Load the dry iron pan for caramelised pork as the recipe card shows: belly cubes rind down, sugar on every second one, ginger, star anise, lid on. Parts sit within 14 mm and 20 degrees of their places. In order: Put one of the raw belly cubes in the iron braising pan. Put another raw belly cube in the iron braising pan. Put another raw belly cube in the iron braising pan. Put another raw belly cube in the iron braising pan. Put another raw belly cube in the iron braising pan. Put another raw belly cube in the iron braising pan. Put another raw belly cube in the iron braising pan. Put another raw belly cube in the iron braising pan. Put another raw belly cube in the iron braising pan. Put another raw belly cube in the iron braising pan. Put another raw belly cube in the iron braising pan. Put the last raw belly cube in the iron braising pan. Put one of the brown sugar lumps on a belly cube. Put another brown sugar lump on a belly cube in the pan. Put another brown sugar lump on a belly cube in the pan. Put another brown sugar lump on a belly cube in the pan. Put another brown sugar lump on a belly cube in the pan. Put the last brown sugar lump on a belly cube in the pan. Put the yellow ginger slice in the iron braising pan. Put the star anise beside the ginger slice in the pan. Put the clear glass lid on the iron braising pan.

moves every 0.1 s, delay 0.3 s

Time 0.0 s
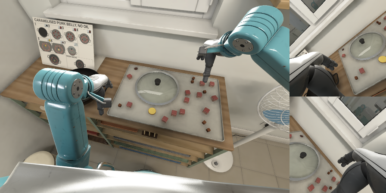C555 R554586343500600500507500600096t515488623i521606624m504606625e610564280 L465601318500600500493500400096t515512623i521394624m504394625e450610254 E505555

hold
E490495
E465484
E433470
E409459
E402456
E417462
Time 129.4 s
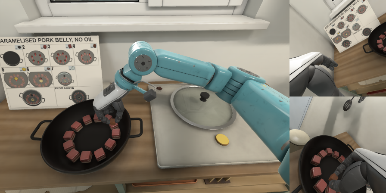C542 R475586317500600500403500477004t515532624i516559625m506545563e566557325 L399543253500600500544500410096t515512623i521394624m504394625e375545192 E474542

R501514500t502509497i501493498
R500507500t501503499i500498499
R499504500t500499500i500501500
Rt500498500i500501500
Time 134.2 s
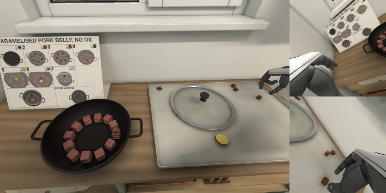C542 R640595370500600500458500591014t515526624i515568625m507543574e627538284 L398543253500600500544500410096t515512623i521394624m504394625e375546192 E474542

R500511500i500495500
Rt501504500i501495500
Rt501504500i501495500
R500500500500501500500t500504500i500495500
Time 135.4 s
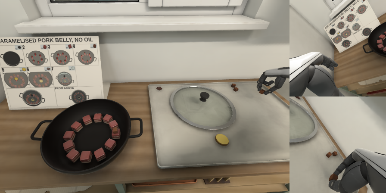C542 R636593370500600500458500591003t515533624i516559625m507543571e627538283 L398543253500600500544500410096t515512623i521394624m504394625e375546192 E474542

R439489488500493501500
R437496488500493501500m500500497
R436499488500493501500
R436500487500493501500
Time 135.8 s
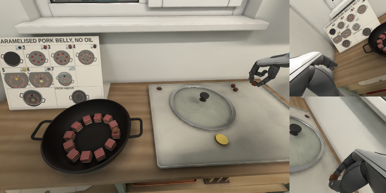C542 R615581366501600500450500587003t515533624i516559625m507543568e630533275 L398544253500600500544500410096t515512623i521394624m504394625e375546192 E474542

R437500487500493501500m500501497
R437500487500493500500
R437500488499493500500
R436500488499493501500
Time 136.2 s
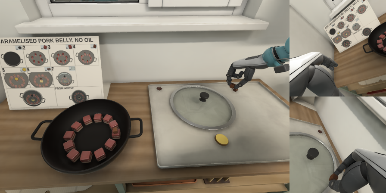C542 R588580360500600501442500582003t515533624i516559625m507543566e630531274 L398544253500600500544500410096t515512623i521394624m504394625e375546192 E474542

R437501487500493501500
R437500487500493501500
R437500488500493501500
R437500488500493500500
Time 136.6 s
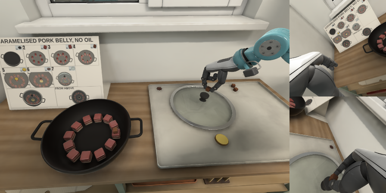C542 R561580354500600500434500575004t515533624i516559625m507544563e627534282 L398544253500600500544500410096t515512623i521394624m504394625e375546192 E474542

R437500488500493500500
R437499488500493501500e459521541
R437500487500493501500e455517538
R437500487500493500500e450515536
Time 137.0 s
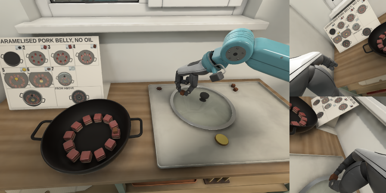C542 R534581349500600500427500568004t515533624i516559625m507544563e618545298 L398544253500600500544500410096t515512623i521394624m504394625e375546192 E474542

R437500487500493500500e446513532
R437500488501493500500e443510527
R437501488501493501500e442508521
R438502488500494501500e442505516
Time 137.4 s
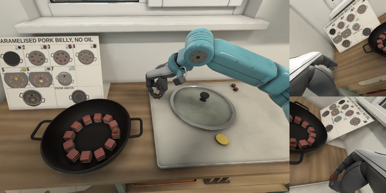C542 R508580343500600499420500560004t515533624i516559625m507544563e598553314 L398543253500600500544500410096t515512623i521394624m504394625e375545192 E474542

R440504488500494500500e444503511
R448505489501494500500e451502507
R457507491501495501500e462503503
R471509495500497501500
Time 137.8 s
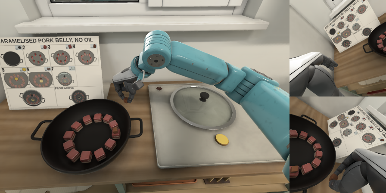C542 R481581337500600500415500552004t515533624i516559625m507544563e574556324 L398543253500600500544500410096t515512623i521394624m504394625e375546192 E474542

R484509497500498501500
R493506498
hold
hold
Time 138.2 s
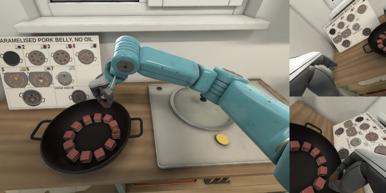C542 R465584334500600500412500547004t515533624i516559625m507544563e556557325 L399543253500600500544500410096t515512623i521394624m504394625e375545192 E474542

hold
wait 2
R500508500
R501516500
R501523500
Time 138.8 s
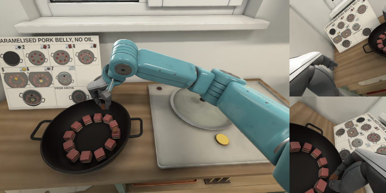C542 R464585333500600500411500546004t515533624i516559625m507544563e555558325 L399543253500600500544500410096t515512623i521394624m504394625e375545192 E474542

R500525500
R500521500
R500515500t501507498i501493498
R500508500t500502499i500498499
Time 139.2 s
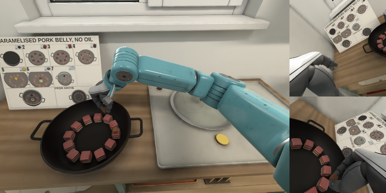C542 R464591333500600500411500546004t515533624i516559625m507544563e556561324 L399543253500600500544500410096t515512623i521394624m504394625e375545192 E474542

Rt500499500i500501500
R500501500t500499500i500501500
R500498500t500498500i500502500
R500489500t500498500i500502500
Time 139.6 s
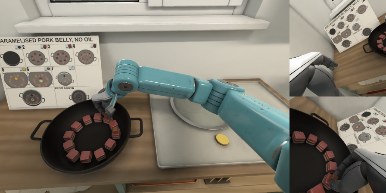C542 R464597333500600500411500546004t515533624i516560625m507544563e557565323 L399543253500600500544500410096t515512623i521394624m504394625e375545192 E474542

R502478500t500498500i500502500
R514468498i499503500m500500502
R530463497500501499500t500498500i499504500m500500504
R546471496t500497500m500497506e540484500
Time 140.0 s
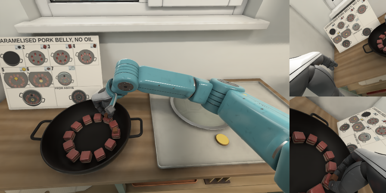C542 R464596334500600500411500546008t515530624i516562625m507544563e557564323 L399543253500600500544500410096t515512623i521394624m504394625e375545192 E474542

R557482495500501500500i500502500m499499507e554488494
R563491494499501500500i500501500m499500504
R565497493499501499500m500501504
R565499493499501499500
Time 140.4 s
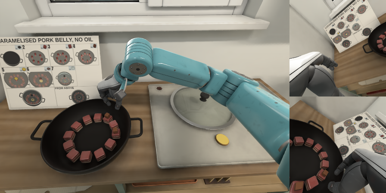C542 R475583333500600501412500547011t515528624i515566625m507543567e566558325 L399543253500600500544500410096t515512623i521394624m504394625e375546192 E474542

R565500493499502499500m500500502
R564501493m500501502
R564501493
R565500493500501500500
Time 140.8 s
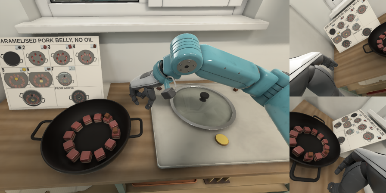C542 R502580330500600501413499549013t515527624i515567625m507543572e593555317 L398544253500600500544500410096t515512623i521394624m504394625e375546192 E474542

R564500493
R564500494499501499500e535457430
R564500494499502499500
R564500494
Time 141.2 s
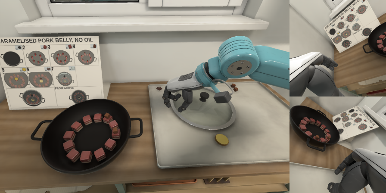C542 R529580328500600501414499550014t515527624i515567625m507544574e620543296 L398544253500600500544500410096t515512623i521394624m504394625e375546192 E474542

R564500494500501500500
R564500494500501500500
R564500494499501499500e502503456
R564500493499501499500
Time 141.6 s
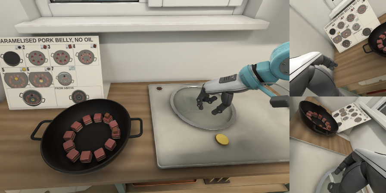C542 R557580325500600500415500552014t515527624i515567625m507544574e631526266 L398543253500600500544500410096t515512623i521394624m504394625e375546192 E474542

R563500494
R564500494500501499500
R564501494
R564501493499501499500
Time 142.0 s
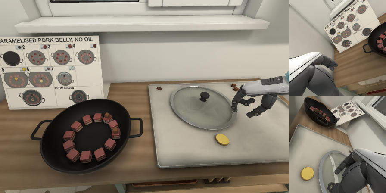C542 R584580323499600500416499554014t515527624i515567625m507544574e632525246 L399543253500600500544500410096t515512623i521394624m504394625e375545192 E474542

R563502494499501499500
R563504494499501499500
R561507494499501499500
R552511496
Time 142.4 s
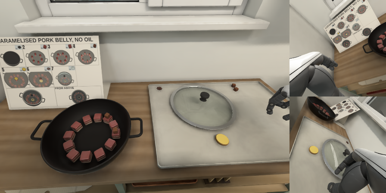C542 R611580320499600501417499555014t515527624i515567625m507544574e632529239 L399543253500600500544500410096t515512623i521394624m504394625e375545192 E474542

R540514497
R525515499500501498500
R513514500
R505509500
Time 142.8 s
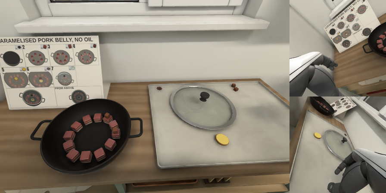C542 R636583318498600500418499557014t515527624i515567625m507544574e633533242 L399543253500600500544500410096t515512623i521394624m504394625e375545192 E474542

hold
hold
hold
R498506501
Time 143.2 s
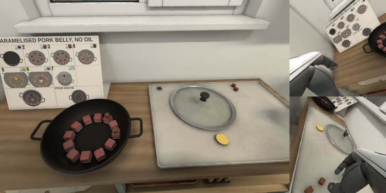C542 R644588317500600500418499557014t515527624i515567625m507544574e633535244 L399543253500600500544500410096t515512623i521394624m504394625e375545192 E474542

R496514501
R495522501
R494526501
R495525501
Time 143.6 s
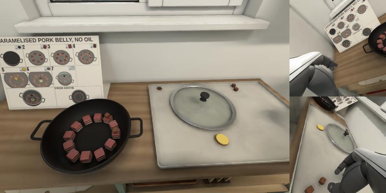C542 R643590317500600500418500557014t515527624i515567625m507544574e633535244 L399543253500600500544500410096t515512623i521394624m504394625e375545192 E474542

R498522501t500501500i500498500
R500516500t500503500i500496500
R500510500i500496500
R500505500t500503500i500495500
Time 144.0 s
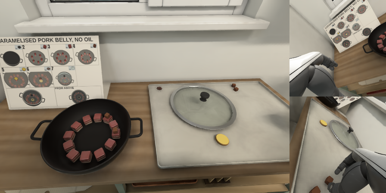C542 R641600318500600500418500557014t515527624i515567625m507544574e634538244 L399543253500600500544500410096t515512623i521394624m504394625e375545192 E474542

Rt500503500i500495500
Ri500495500
R500498500t500503501i501495500
R500490500t500499501i500499500
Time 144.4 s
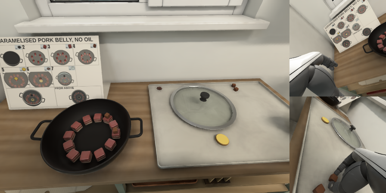C542 R641604318500600500418500557008t515530624i515562625m507544574e634540245 L399543253500600500544500410096t515512623i521394624m504394625e375545192 E474542

R498479500t501503499i501496498m500500499
R492464500500498500500t501508497i501493497m500500497
R484455501499497500500t501510497i501491497
R468458503499495500500m500500497
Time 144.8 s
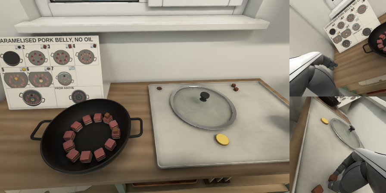C542 R641601318500600500418500557006t515530625i516559626m507544574e634540245 L399543253500600500544500410096t515512623i521394624m504394625e375545192 E474542

R453468504500492500500t501509497m500500497
R444479505500490501500i502491497m500500497
R440488505500490501500m500500497
R438495506500489501500m500500497
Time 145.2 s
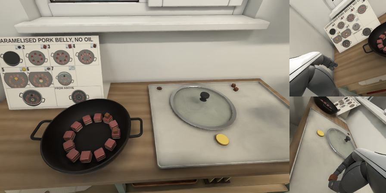C542 R631584319501600500415501552004t515532624i516558625m507544571e633534242 L399543253500600500544500410096t515512623i521394624m504394625e375545192 E474542

R438499505500489501500
R438500505500489501500i501491497m500500497
R438500506500489501500
R437500506500490501500t501509498m500500497
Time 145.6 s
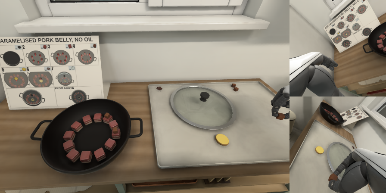C542 R606580320501600500408501538004t515532623i517558625m507544567e633531243 L399543253500600500544500410096t515512623i521394624m504394625e375545192 E474542

R438501505500490501500
R438500505500489501500
R438500505501489501500
R438500505501489501500
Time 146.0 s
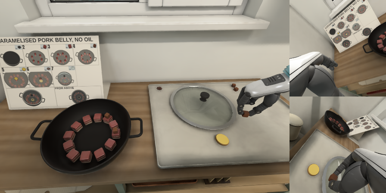C542 R579580322501600499403501524004t515532624i516558625m507544564e633531254 L399543253500600500544500410096t515512623i521394624m504394625e375545192 E474542

R438500505500490501500
R438500506500490501500
R439500506500489500500
R439500505500489500500
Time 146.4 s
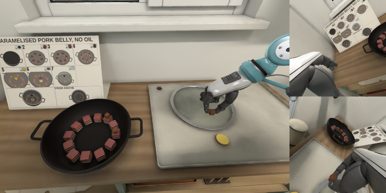C542 R552580324501600500400501508004t515532624i516558625m507544563e630534275 L399543253500600500544500410096t515512623i521394624m504394625e375545192 E474542

R438500505501490501500e455517552
R438500505501490501500e450512547
R438499505501489501500
R438500505500489501500
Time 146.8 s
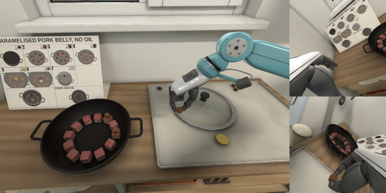C542 R526580326501600499400501492004t515532624i516558625m507544563e616544300 L399543253500600500544500410096t515512623i521394624m504394625e375545192 E474542

R438500505500490500500
R438500505501490500500
R438500505501489501500e436500517
R438500506501489501500e436497511
